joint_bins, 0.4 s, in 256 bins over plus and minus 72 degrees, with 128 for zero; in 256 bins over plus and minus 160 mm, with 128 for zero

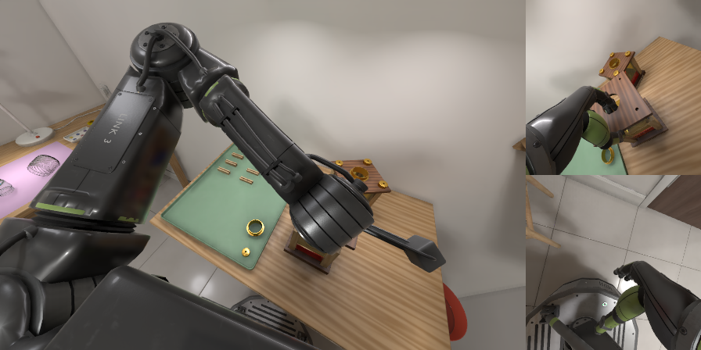R joints -35 14 -5 41 -93 8 -133, -63 -312 445, 37 52 -77, -38 -67 -64, 96, tips 15 -12 123, 21 106 124, 4 106 125, -13 107 122, -28 104 102. L joints 113 8 -95 132 70 -89 115, 310 -47 1068, 2 -1 -100, -98 19 -2, 39, tips 15 -18 124, 23 -72 125, 6 -72 125, -10 -42 56, -22 -42 51. Torso joints 456. Base. Head 19 48. Camera 94 24 1424, 63 22 -74, 32 -95 0

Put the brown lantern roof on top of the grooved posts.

128 128 128 128 129 128 127 255 128 128 128 128 128 128 128 128 128 128 128 128 128 128 128 121 124 117 129 116 130 135 66 128 128 128 128 128 128 128 128 128 128 128 128 128 128 128 128 128 128 128 128 128
